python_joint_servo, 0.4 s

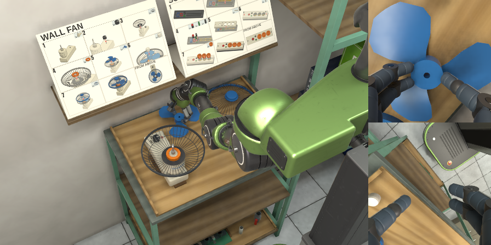R joints -4 -42 143 -12 -67 -139, 263 -201 997, 1 22 -98, -85 52 11, 52, tips 0 -35 146, 12 34 147, -12 34 147. L joints -13 38 38 -36 -46 -124, 729 123 894, 6 3 -100, 91 41 6, 35, tips 0 23 145, 12 -30 145, -12 -28 146. Torso joints 758. Base. Camera -407 675 2354, 57 -29 -77, -47 -88 -1
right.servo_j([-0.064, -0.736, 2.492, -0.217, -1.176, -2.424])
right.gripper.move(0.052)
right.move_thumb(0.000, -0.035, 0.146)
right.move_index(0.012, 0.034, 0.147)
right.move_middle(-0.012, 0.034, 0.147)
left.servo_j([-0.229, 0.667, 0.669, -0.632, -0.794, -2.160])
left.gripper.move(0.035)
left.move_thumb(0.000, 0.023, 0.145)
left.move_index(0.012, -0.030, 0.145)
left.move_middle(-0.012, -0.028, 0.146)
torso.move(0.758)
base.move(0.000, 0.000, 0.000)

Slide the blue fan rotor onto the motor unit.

right.servo_j([-0.065, -0.740, 2.495, -0.218, -1.174, -2.424])
left.servo_j([-0.242, 0.599, 0.802, -0.630, -0.824, -2.191])
left.gripper.move(0.020)
left.move_thumb(0.000, 0.013, 0.142)
left.move_index(0.012, -0.022, 0.144)
left.move_middle(-0.012, -0.021, 0.145)
